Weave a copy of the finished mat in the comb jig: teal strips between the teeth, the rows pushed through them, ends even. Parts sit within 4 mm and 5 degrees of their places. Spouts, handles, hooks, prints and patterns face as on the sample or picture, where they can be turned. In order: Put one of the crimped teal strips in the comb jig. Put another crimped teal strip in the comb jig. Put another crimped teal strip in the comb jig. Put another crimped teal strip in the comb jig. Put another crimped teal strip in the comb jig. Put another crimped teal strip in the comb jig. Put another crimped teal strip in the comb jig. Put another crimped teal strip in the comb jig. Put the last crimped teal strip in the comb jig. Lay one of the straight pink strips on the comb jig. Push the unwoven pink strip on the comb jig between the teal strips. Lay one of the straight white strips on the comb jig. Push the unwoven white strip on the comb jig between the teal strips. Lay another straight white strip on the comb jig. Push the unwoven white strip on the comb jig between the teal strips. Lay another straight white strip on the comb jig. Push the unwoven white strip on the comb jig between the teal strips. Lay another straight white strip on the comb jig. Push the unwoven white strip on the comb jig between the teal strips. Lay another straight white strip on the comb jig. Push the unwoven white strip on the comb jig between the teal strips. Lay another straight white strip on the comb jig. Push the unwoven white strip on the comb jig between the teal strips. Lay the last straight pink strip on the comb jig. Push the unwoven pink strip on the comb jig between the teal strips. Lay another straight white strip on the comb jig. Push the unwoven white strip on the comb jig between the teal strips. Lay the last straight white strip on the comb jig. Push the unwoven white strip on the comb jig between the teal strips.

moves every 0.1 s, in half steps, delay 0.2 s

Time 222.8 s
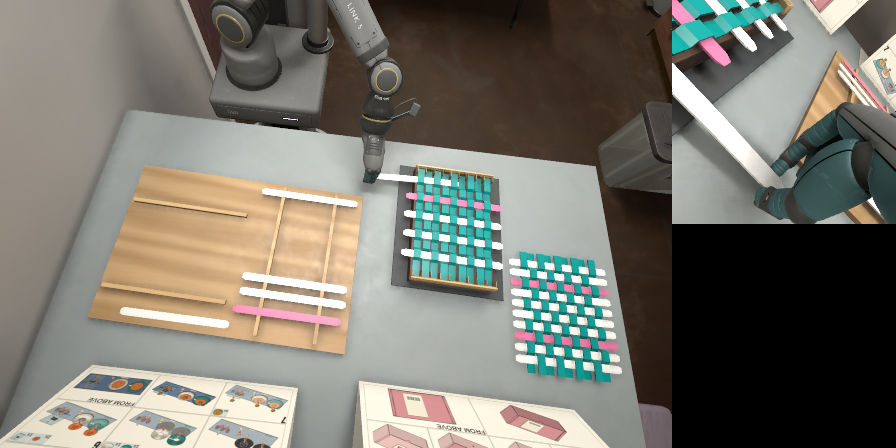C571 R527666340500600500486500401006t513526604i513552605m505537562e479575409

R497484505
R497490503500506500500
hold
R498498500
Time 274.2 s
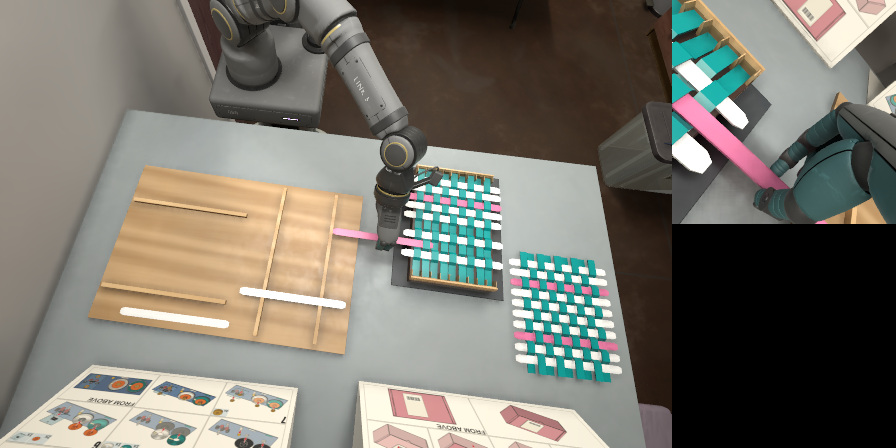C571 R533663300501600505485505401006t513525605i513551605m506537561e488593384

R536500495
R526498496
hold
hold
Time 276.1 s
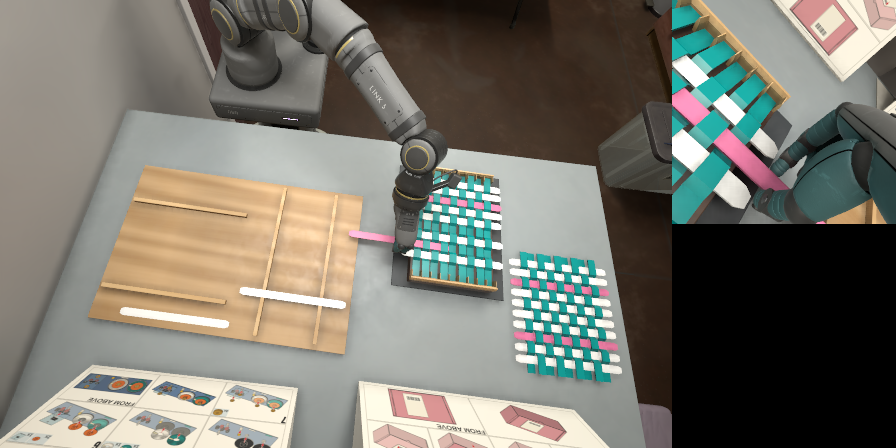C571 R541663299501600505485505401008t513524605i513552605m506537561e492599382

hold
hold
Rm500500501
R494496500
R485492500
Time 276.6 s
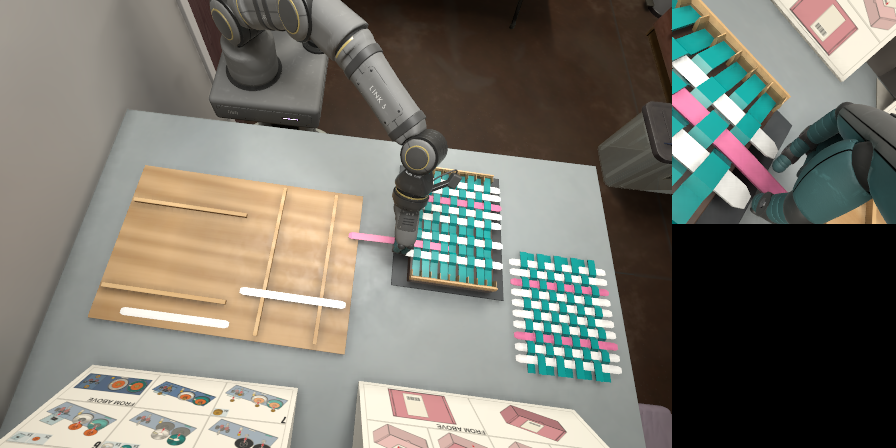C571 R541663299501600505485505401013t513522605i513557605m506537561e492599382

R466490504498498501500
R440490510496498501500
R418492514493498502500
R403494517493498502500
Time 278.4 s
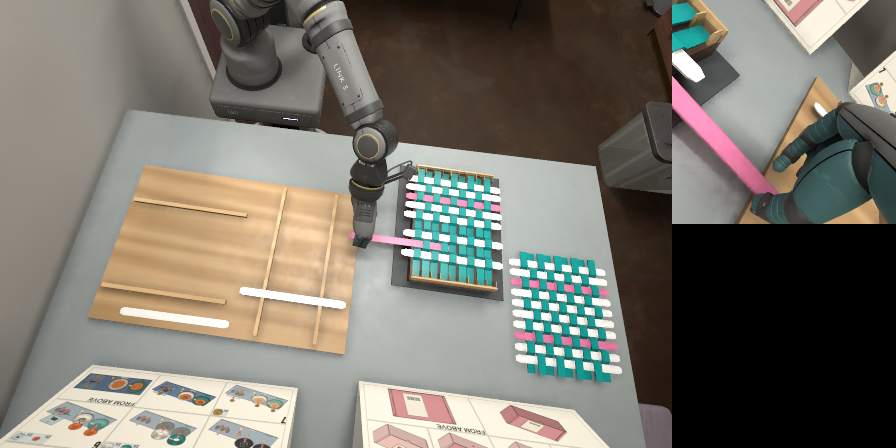C571 R521664302500600500485500401013t513522605i513557605m506537562e484585389

hold
Rt500504500i500498500
Rt500506500i500496500
hold
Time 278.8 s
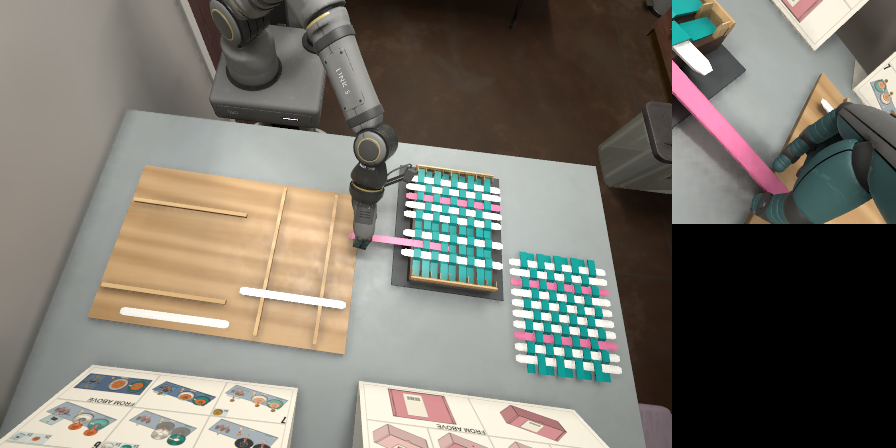C571 R521666302500600500485500401013t513522605i513557605m506537562e485586389

Rt500505500i500496500
Rt500505500i500496500
Rt500501500i499500500
Rt500501499i500500499
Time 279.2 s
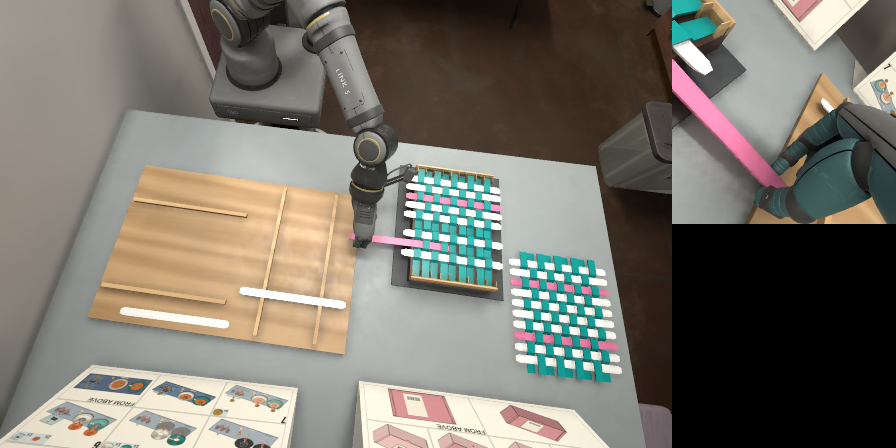C571 R521666302500600500485500401005t513527605i513553605m506537562e485586389

R498494500m500500499
R496488499t500503499i500497499
R496482499
R496480499
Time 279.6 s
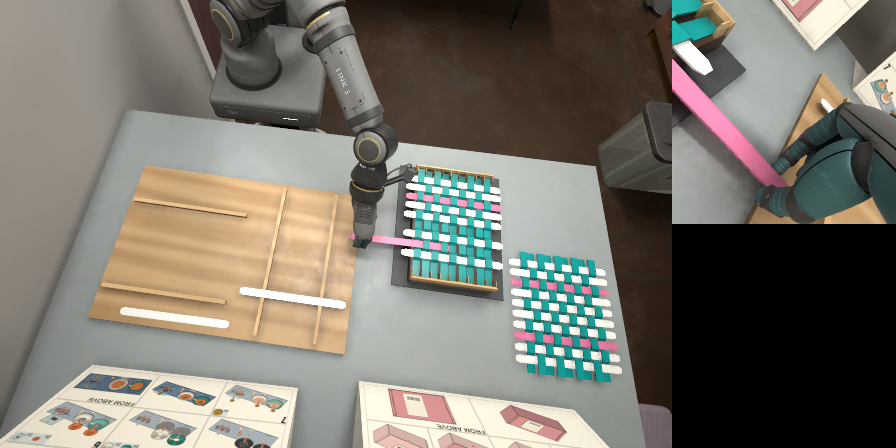C571 R521666302500600500485500401005t513527604i513553605m506537562e485586389

R496484499t500502500i500498500
hold
hold
R498498500
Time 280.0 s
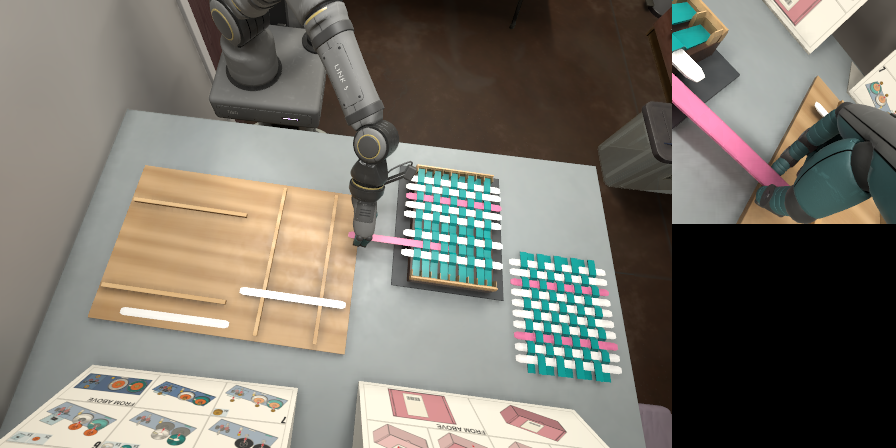C571 R521664302500600500485500401005t513528605i513553605m506537561e484585389

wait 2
R508498500
R521498499
R538498497500502498500
R551498492
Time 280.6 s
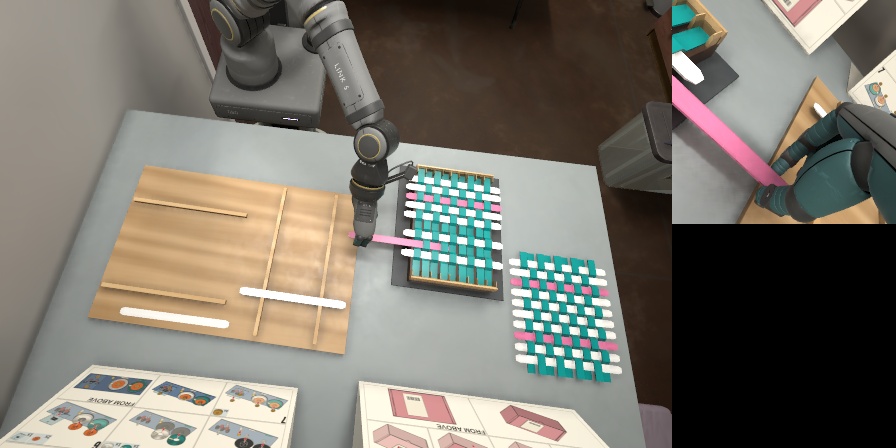C571 R522663302500600500485500401005t512528605i513553605m506537561e484585389

R562498491
R566498490
R568498490
R564500491
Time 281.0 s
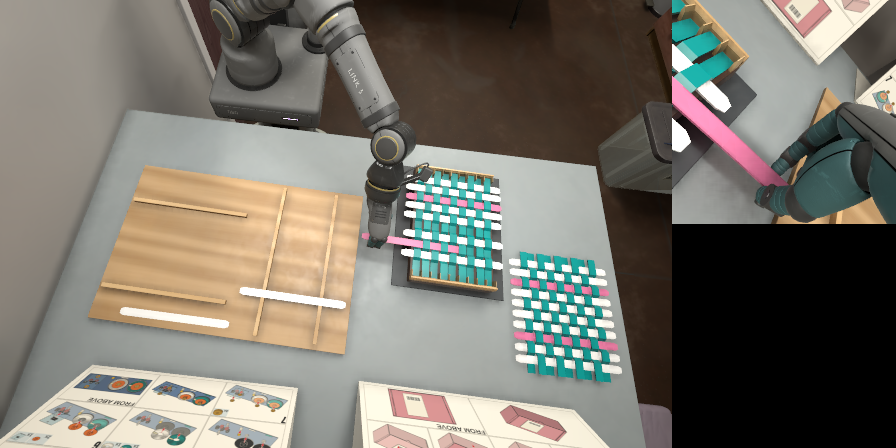C571 R530663301500600500484500401005t512528605i513553605m506537561e487589388

R551500492
R538500495
R524498496
R511498499
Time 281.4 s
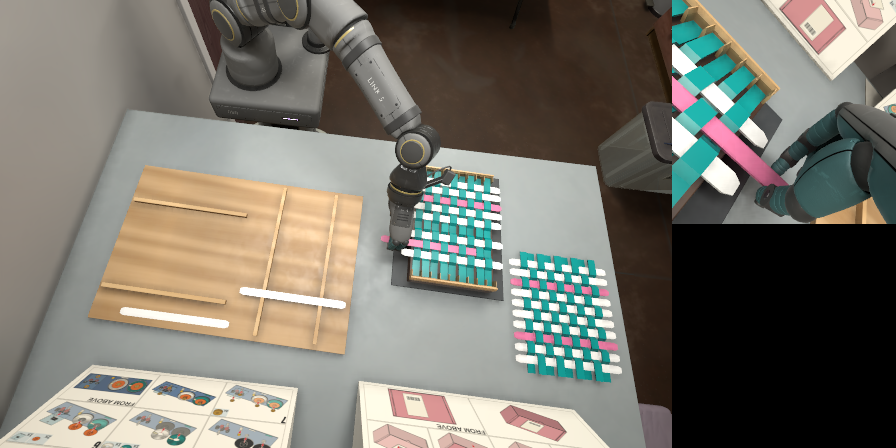C571 R539663300500600500484500401005t512528605i513553605m506537561e492595385

hold
hold
hold
Rt500501500i500499500
Rt500499500i500499500
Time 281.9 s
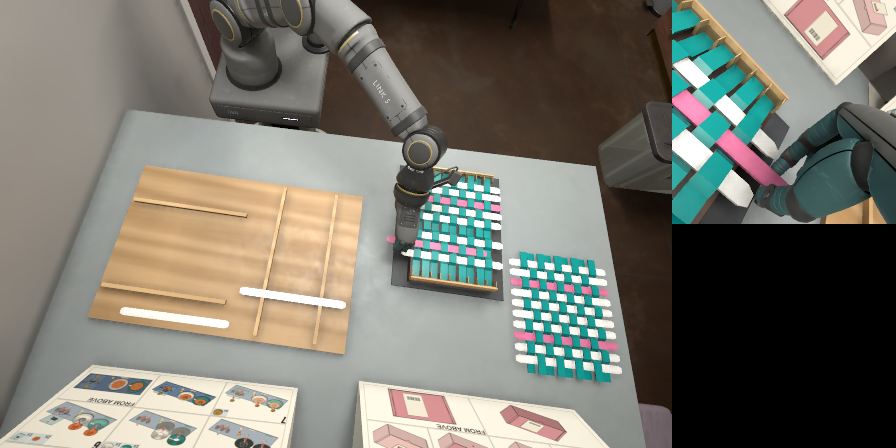C571 R542663299500600500484500401005t512528605i513553605m506537561e493598384

Ri500501500
Rt500498500i500502500
Rt500498500i500503500
Rt500497500i500504500
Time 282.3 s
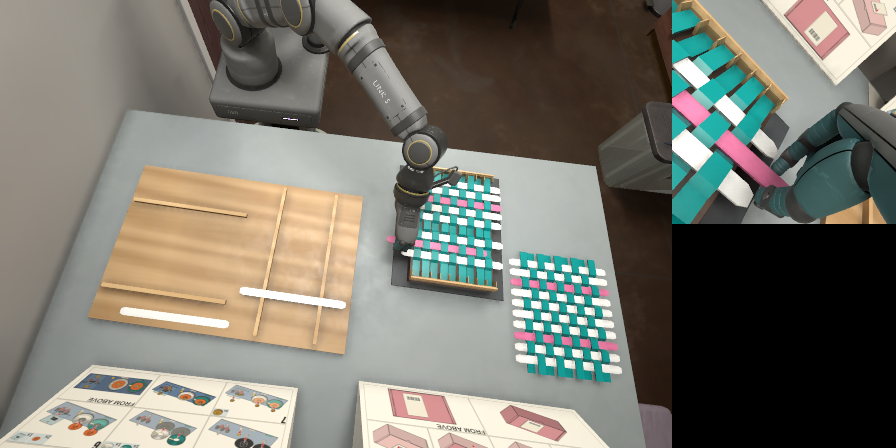C571 R542663299500600500484500401006t512527605i513554605m506537561e493598384

Rt500494500m500500501
Rt500495500
hold
Rt501499500
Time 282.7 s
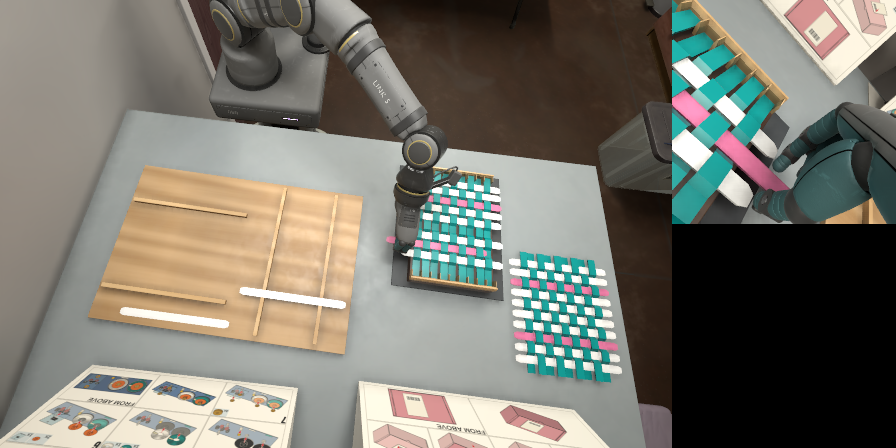C571 R542663299500600500484500401011t512524605i513557605m506537561e493598384

R490502499500494500500
R473504499500484502500
R455508505500480502500
R443508512
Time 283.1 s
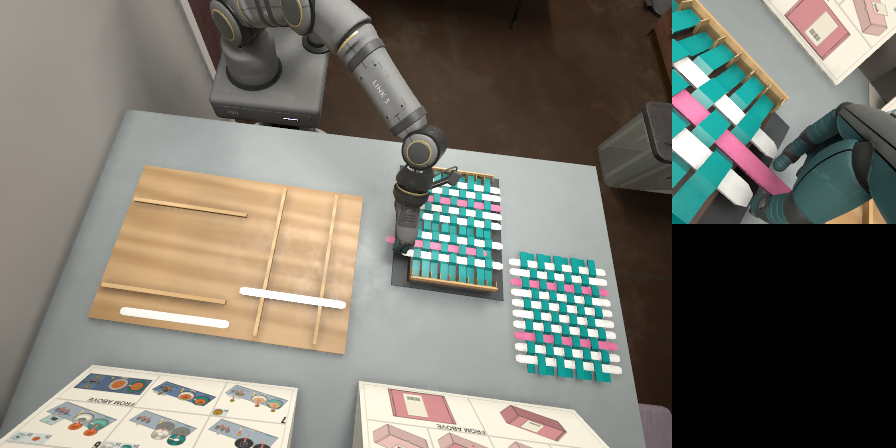C571 R541663299500600500485500401014t513521605i513558605m506537562e493597384

R447506522
R459502531
R480500532
R498500524
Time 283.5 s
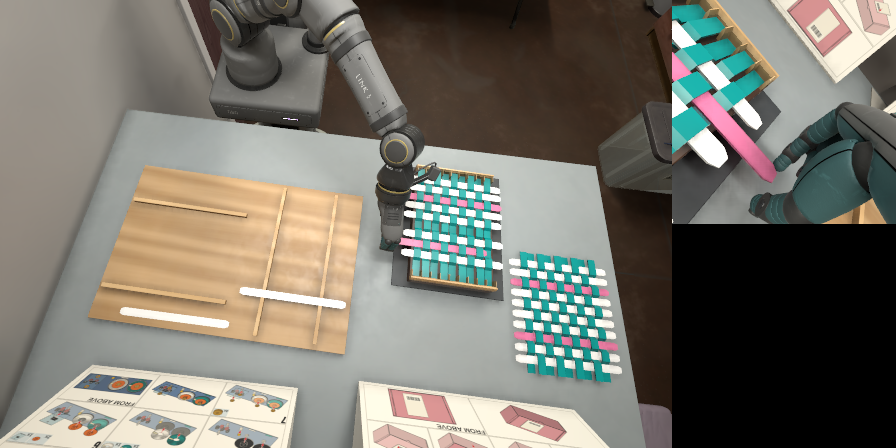C571 R534664301499600500493500400014t513521605i513558605m506537562e489591386

R514500512
R526498502
R534498496
R541496494
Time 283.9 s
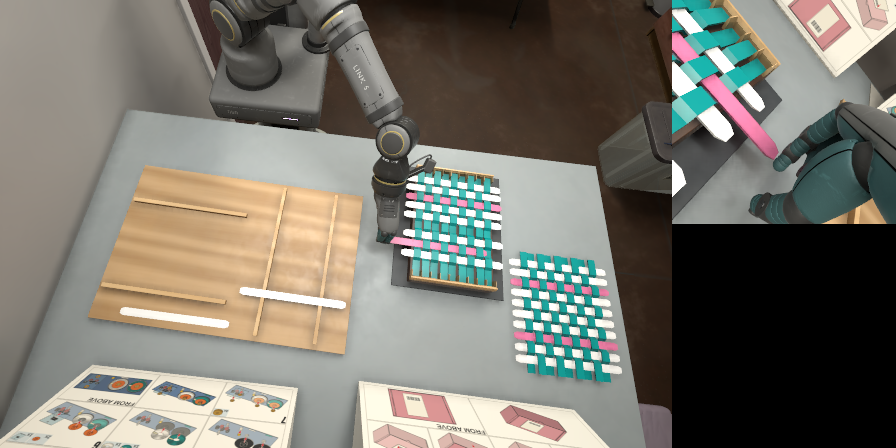C571 R533665305499600500493500400014t513521605i513558605m506537562e488588389

R539498493
R534498494
R523498498
R513498499
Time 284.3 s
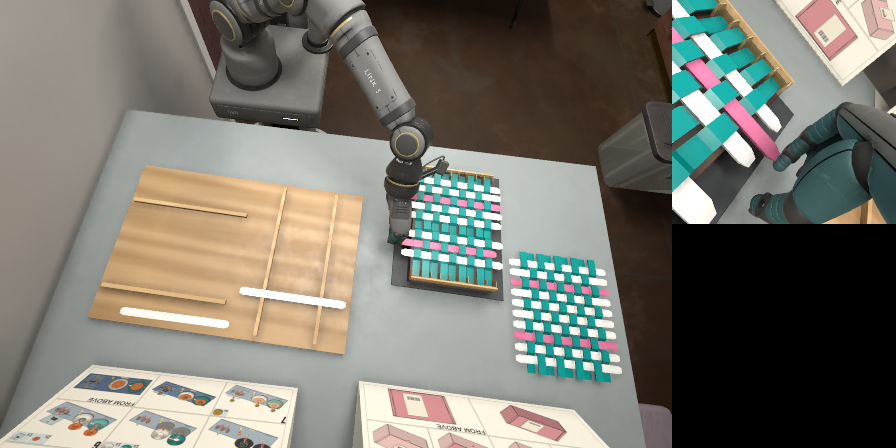C571 R539664304499600500493500400014t513521605i513558605m506537562e490592388

hold
hold
hold
hold
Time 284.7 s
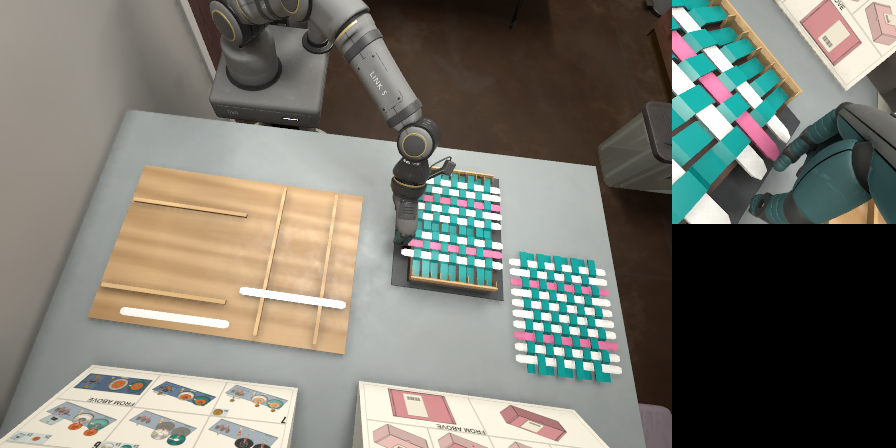C571 R542664304499600500493500400014t513521605i513558605m506537562e492594387

hold
R492492500t500501500i500499500
R482482499
R468466496
R453454490
R427450471500502498500
R399452452
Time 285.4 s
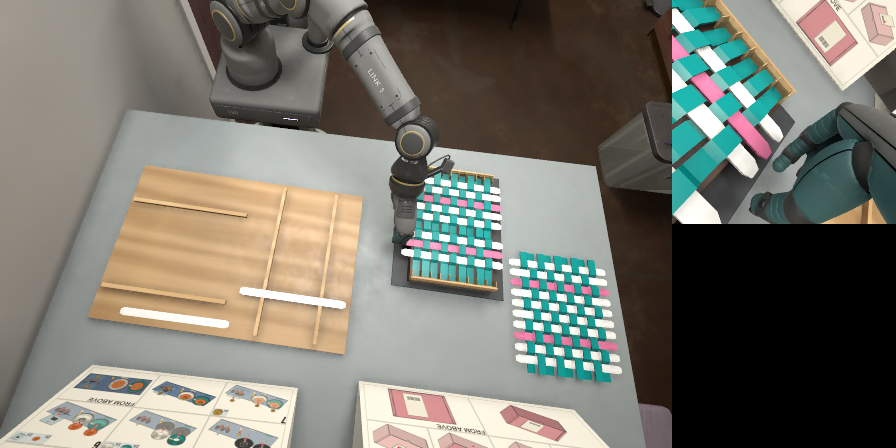C571 R540662304499600500493500400013t513521605i513557605m506537562e491592388

R377462432500504500500
R362474418500506500500
R358484410
R357494406500506500500
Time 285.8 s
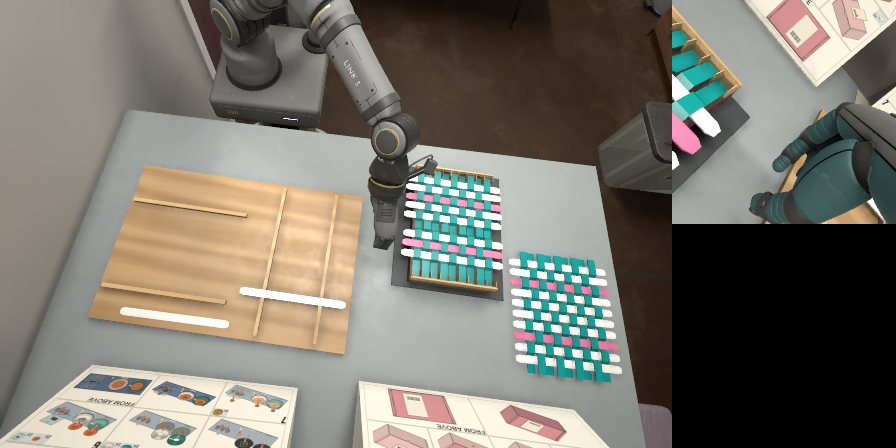C571 R530656299500600500492500400013t513521605i513557605m506537562e484587387

R357502406
R360508407500504500500
R373520416500504500500
R392528429
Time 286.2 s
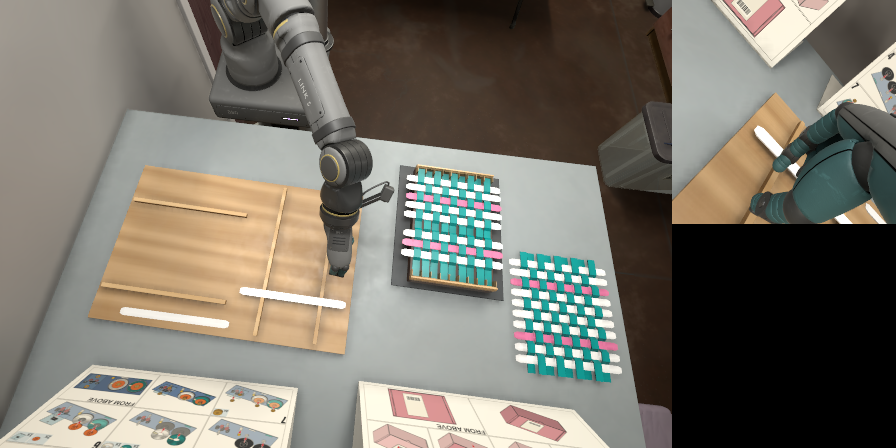C571 R509653285500600500490500401013t513521605i513557605m506537562e476588380

R423534452500504500500
R454532470
R479522486
hold
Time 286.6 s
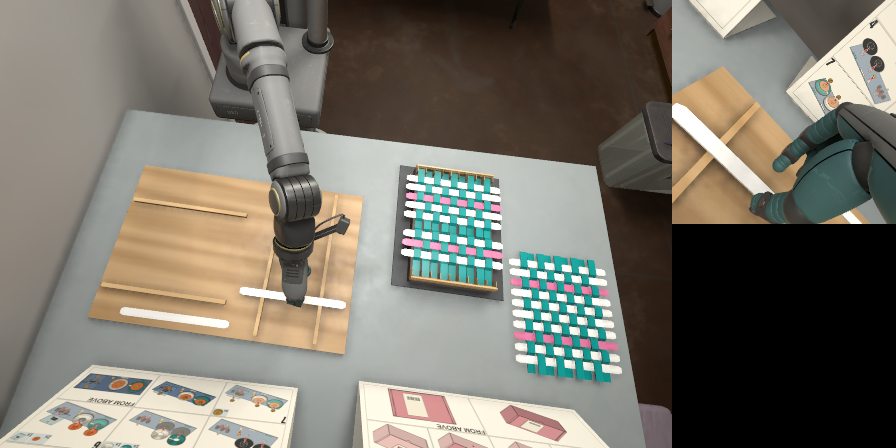C571 R488657271500600501487501401013t513521605i513557605m506537562e469593372

R496504499498500500500
hold
hold
hold
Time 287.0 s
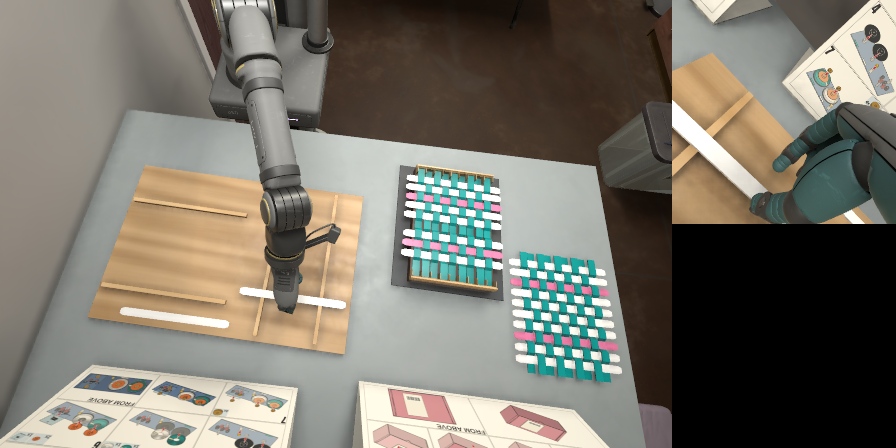C571 R486660270500600500487500401013t513521605i513557605m506537562e468595370

R498506500
R497514497
R497526497
R497530497
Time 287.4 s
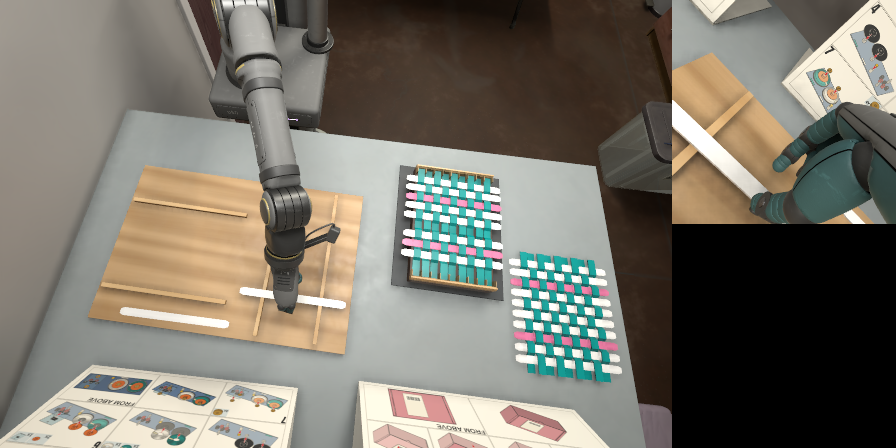C571 R486660270500600500487500401013t513521605i513557605m506537562e468595370

R498530500
R498524500
hold
R498506501
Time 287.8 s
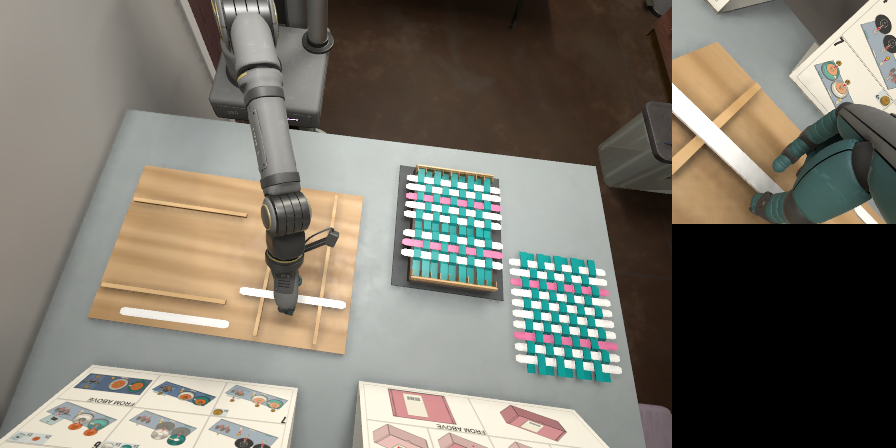C571 R485664269500600500487500401013t513521605i513557605m506537562e469596369

hold
Rt500505500i500497500
R500500500t500507500i500494500
hold
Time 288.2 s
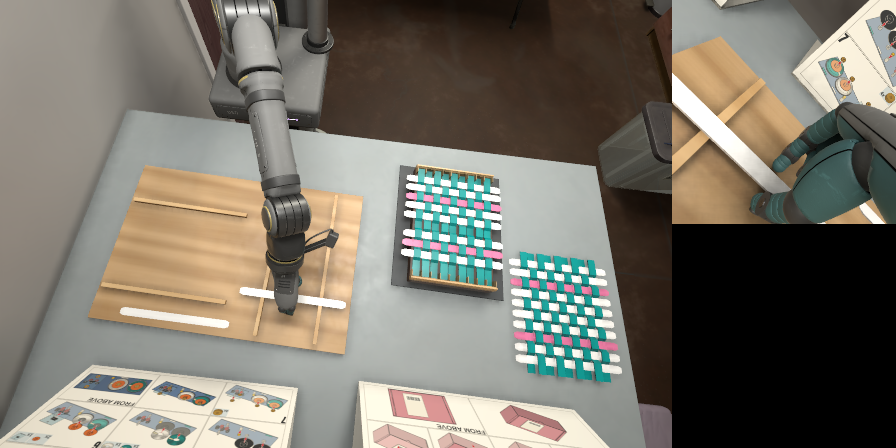C571 R485666269500600500487500401013t513522605i513557606m506537562e469597369

Rt499506500i500494500
Rt499502499i500498499
Rt500502499
R498498500i500498499m500500499
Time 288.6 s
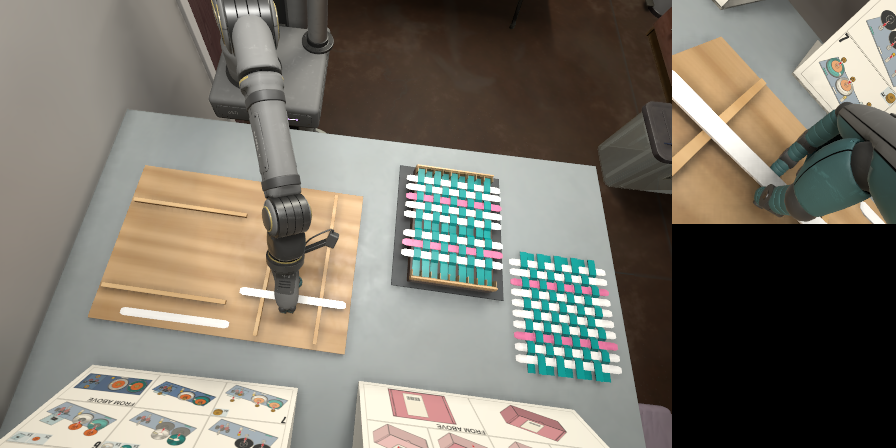C571 R486667269500600500487500401005t513527605i513552606m506537562e469597369

R498492500
R498484501
R498474501
R498466501
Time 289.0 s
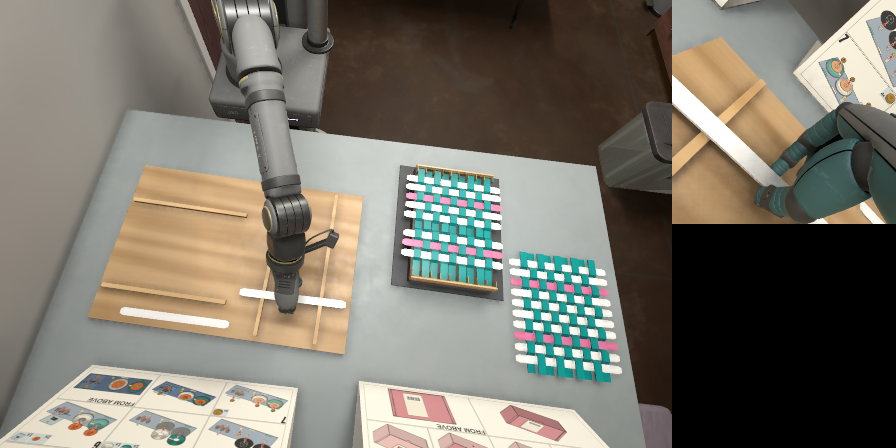C571 R486666269500600500487500401005t513527605i513552605m506537562e469597369

R498464500
R498468500
R498478500
hold
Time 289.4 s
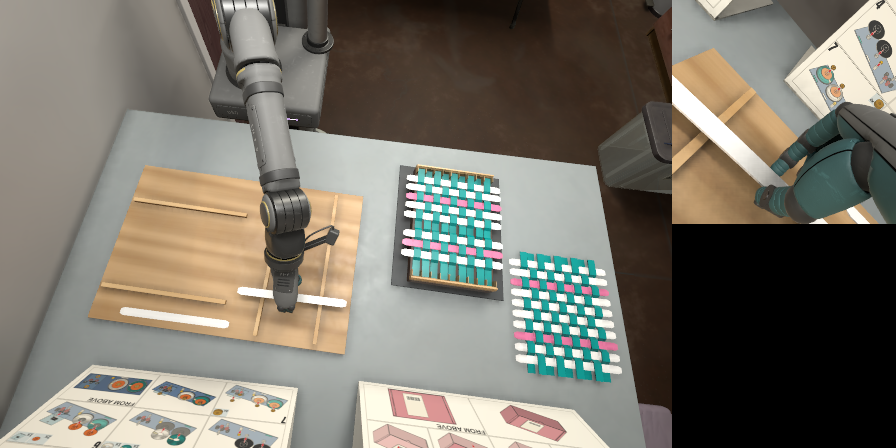C571 R486661269500600500487500401005t513527605i513552606m506537561e468596370

hold
hold
hold
R501488502
R508478508
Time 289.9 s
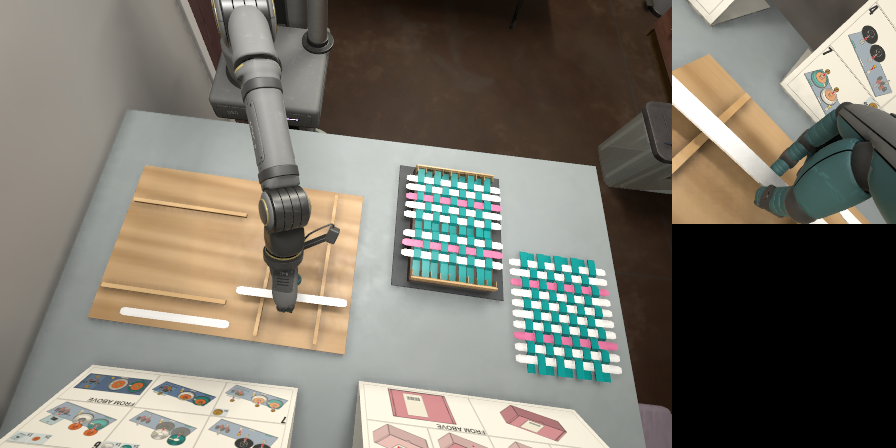C571 R485659269500600500487500401005t513527605i513552606m506537561e468595370

R530468522
R555466536
R576472550500502500500
R587478557
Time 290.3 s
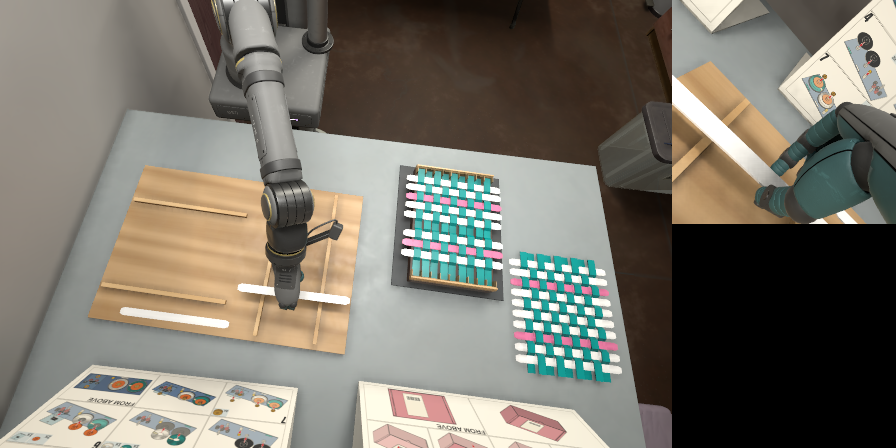C571 R488656271500600500487500401005t513527605i513552606m506537561e468594371

R581488554
R574496550
R576502550
R583512554498500500500
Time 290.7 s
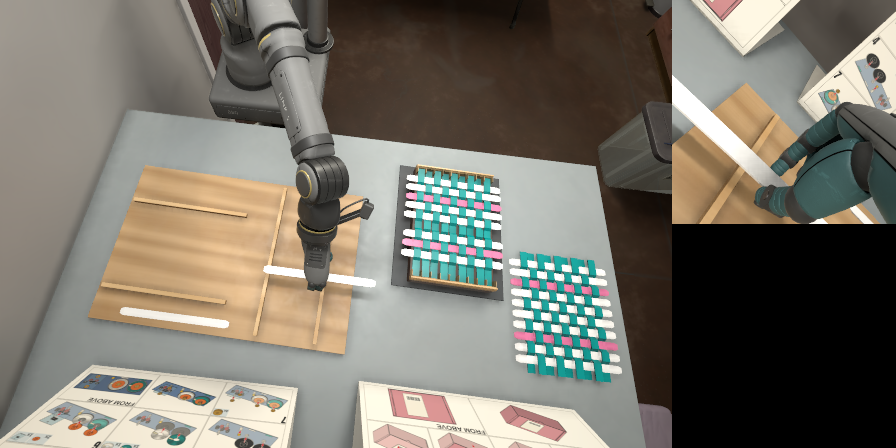C571 R500653279500600499486499401005t513527605i513552606m506537561e474590377

R587526557
R580540551498502500500
R557546537
R531542522
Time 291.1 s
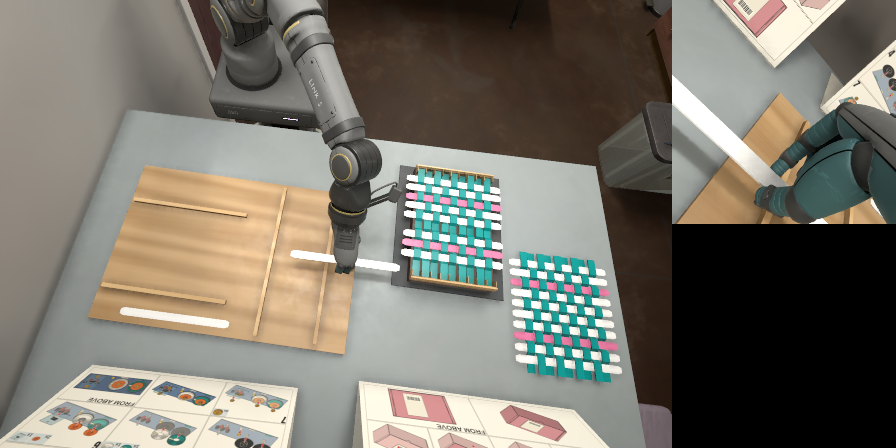C571 R513656287500600499486499401005t513527605i513552606m506537561e479588382

R512528511
hold
hold
hold
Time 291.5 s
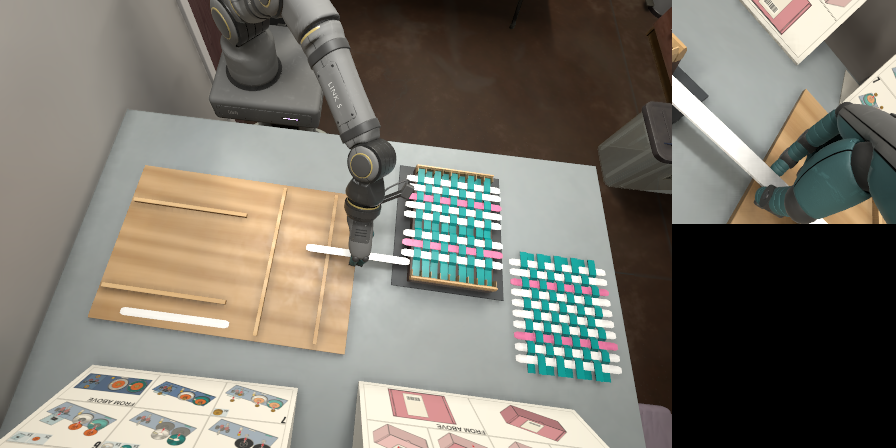C571 R519662291500600499485499401005t513527605i513552606m506537561e484590383

hold
R503502497
R510504494502498500500
R518506494
R522504495
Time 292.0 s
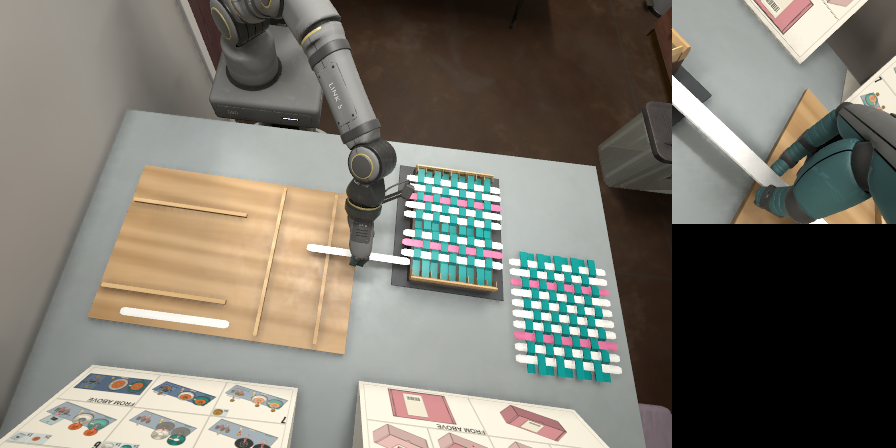C571 R519662291500600499485499401005t513527605i513552606m506537561e484590383

R524504496
R524504496
R526504496
R526502496
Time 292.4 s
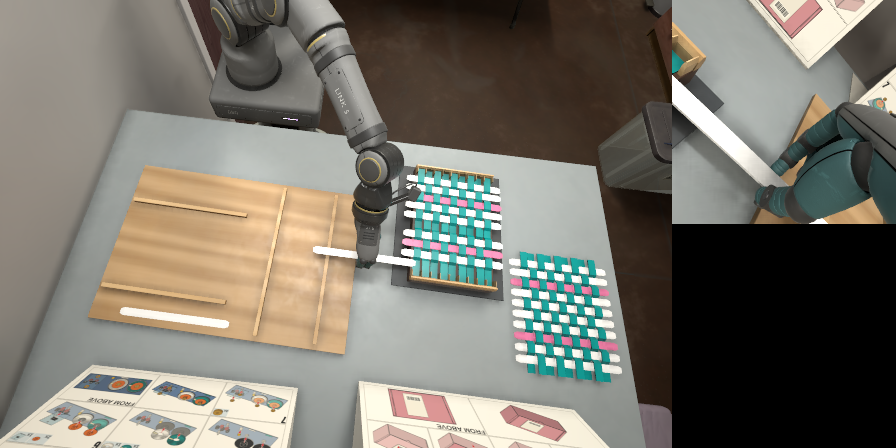C571 R522663291500600499486499401005t513527605i513552606m506537561e485592382

R526498496
R526494496
R526494496
R526498496
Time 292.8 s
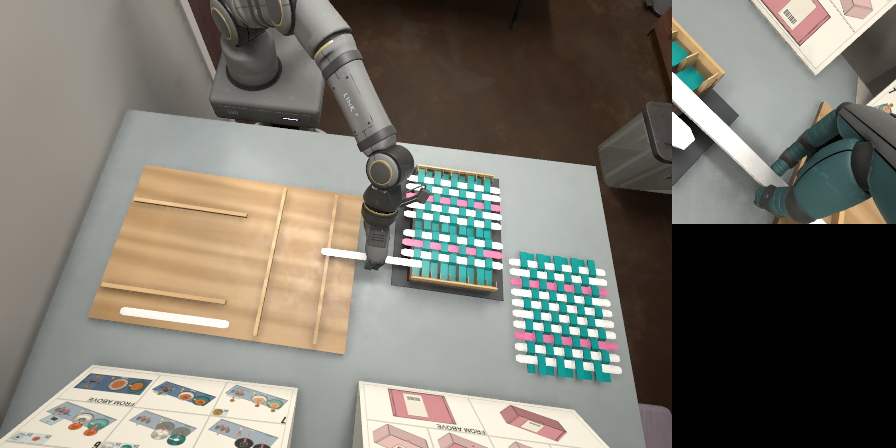C571 R527664290500600499486499401005t513527605i513552606m506537561e487595381

R526498494
R526500494
R533498494
R536500495
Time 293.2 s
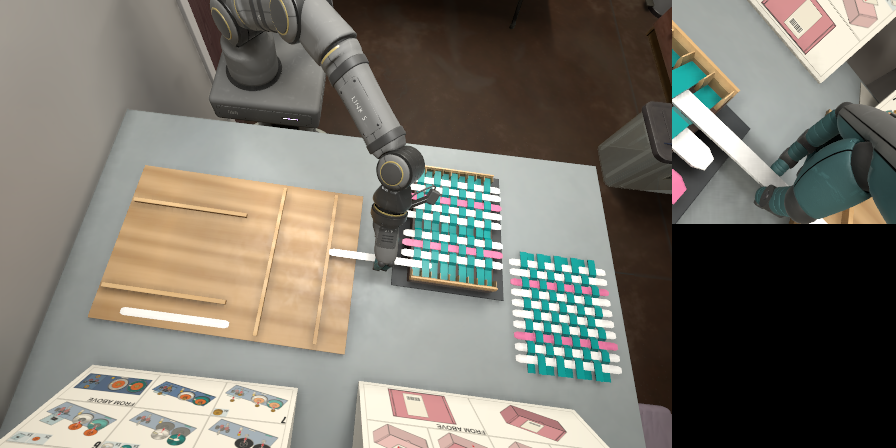C571 R531663289499600500486499401005t513527605i513552606m506537561e489598379

R541498494
R536500495
R526500496
hold
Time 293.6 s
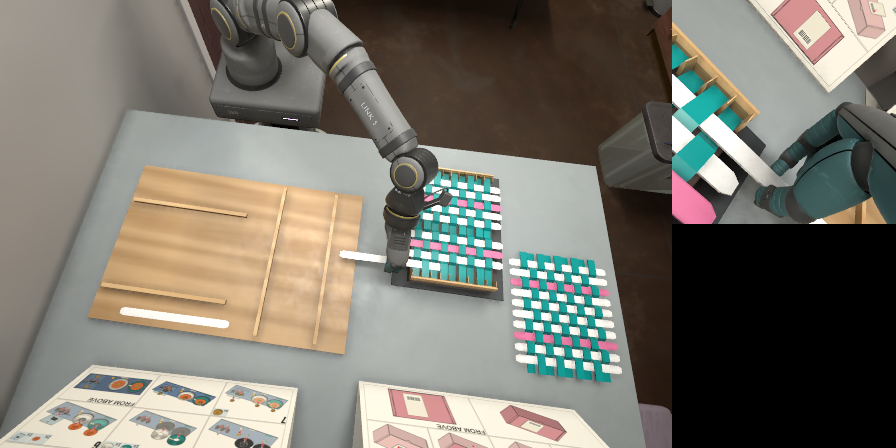C571 R537663288500600500486500401005t513527605i513552606m506537561e492603378

hold
hold
hold
Ri500499500
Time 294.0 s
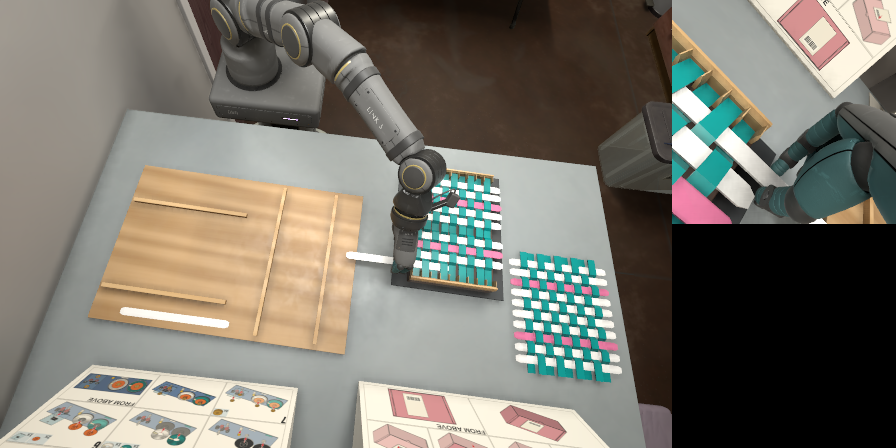C571 R540663288500600500486499401005t513527605i513552606m506537561e493607377

Rt500501500
Rt500499500i500501500
Rt500498500i500501500
Rt500497500i500502500
Rt500497500i500503500
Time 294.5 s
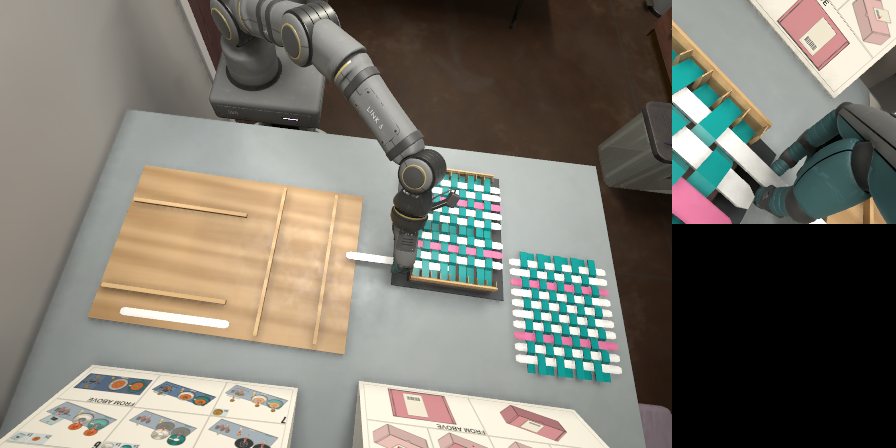C571 R540663288500600499486499401006t513526605i513553606m506537561e493607377

Rt500495500i500504500
Rt500497500m500500501
hold
hold
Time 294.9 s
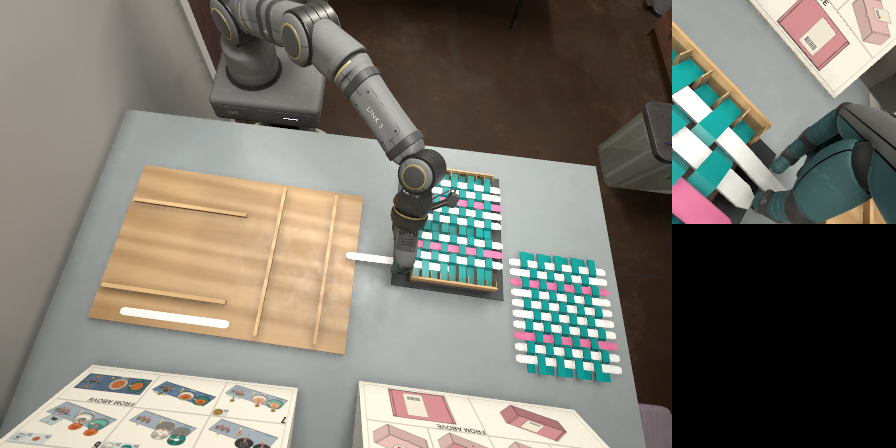C571 R540663288500600499486499401012t512523605i513556606m506537561e493607377

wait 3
R491492502
R481488503
R455488507
R427492511
R408494514
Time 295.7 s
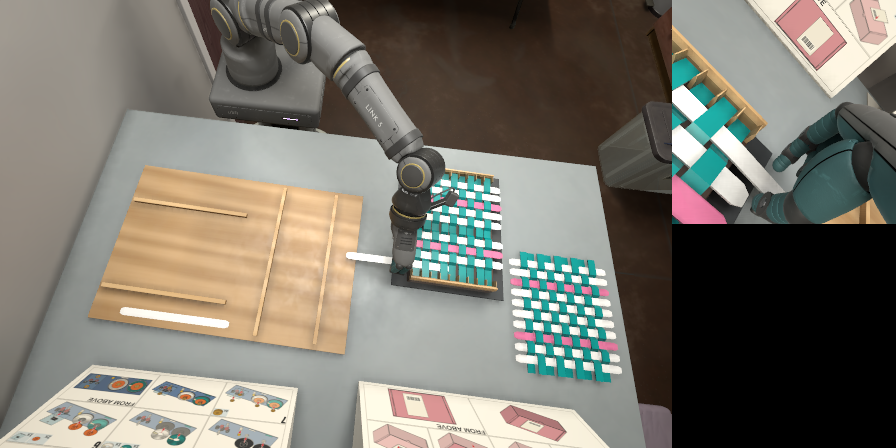C571 R539663288500600499486499401013t512522605i513557606m506537562e493606377

R401496514
R416496514
R438498509
R464498505502498500500
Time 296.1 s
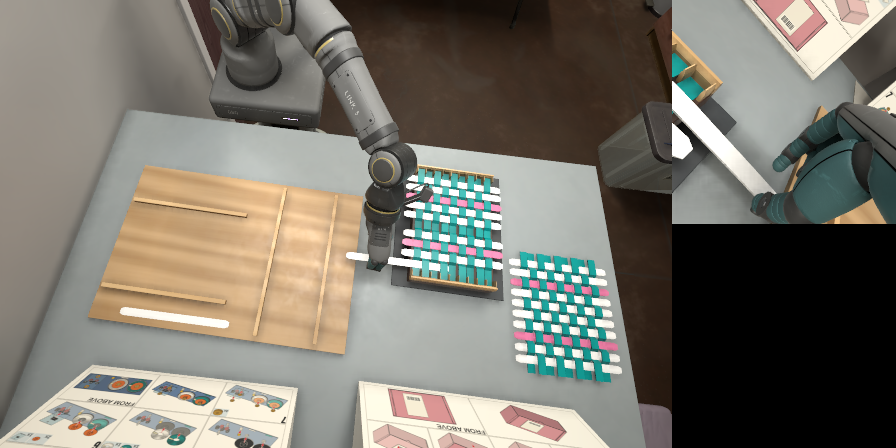C571 R527662290500600499486499401013t512522605i513557606m506537562e487595381

hold
R491498502
R496498501500500500500
hold
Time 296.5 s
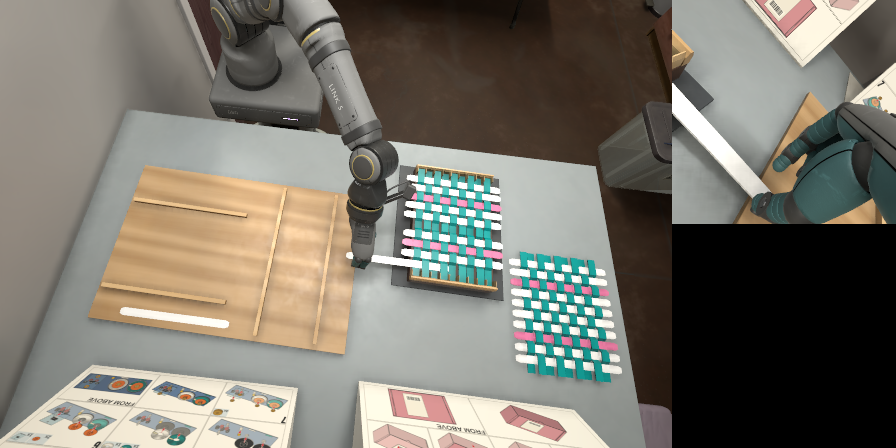C571 R520662291500600500487500401013t512522605i513557606m506537562e484591382

hold
R500510500
R500520500
R500528500
R500526500
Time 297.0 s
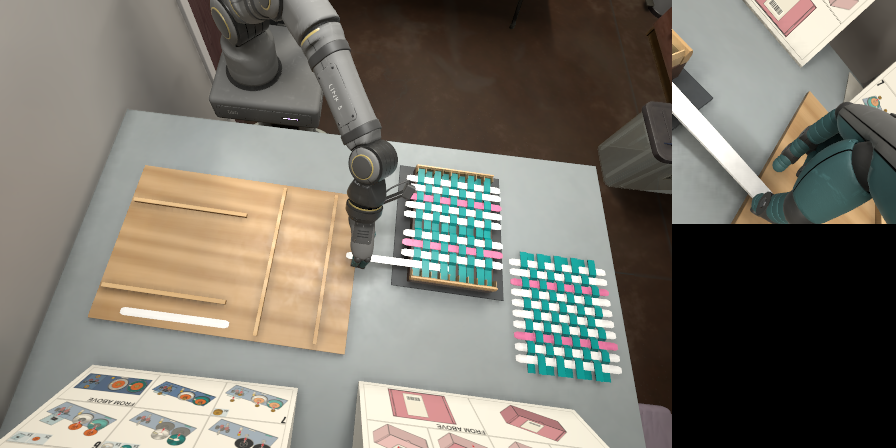C571 R520662291500600500487500401013t512522605i513557606m506537562e484590383

R500518500500500498500
R498510500
R498504500
Rt500505500i500496500
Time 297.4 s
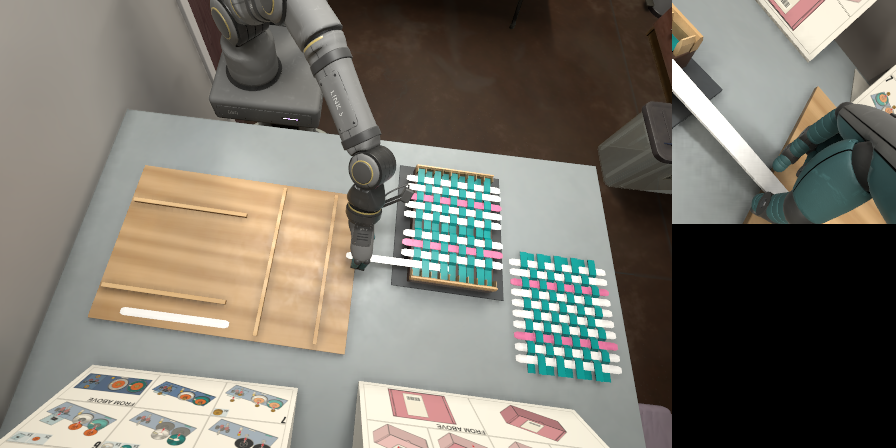C571 R520666291500600500487500401013t512522605i513557606m506537562e485592382

Rt500507500i500493500
hold
Rt500506500i500493500
Rt500502499i500497499
